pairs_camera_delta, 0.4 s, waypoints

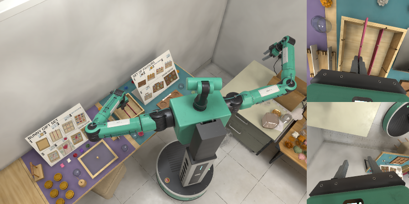R 904 -373 1813, -40 33 85, -40 78 -49, 62. L -251 49 1815, -1 50 87, 78 -54 32, 2. Base. Camera 1630, -2 -54 -84

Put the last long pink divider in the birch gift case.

R: position x=+0 y=+0 z=+0 rotation rx=+0.0 ry=+0.1 rz=-0.1 | L: position x=-1 y=+5 z=+7 rotation rx=-0.2 ry=+0.0 rz=+0.0 grip=-2 | base forward=+0 left=+0 turn_left=+0.0
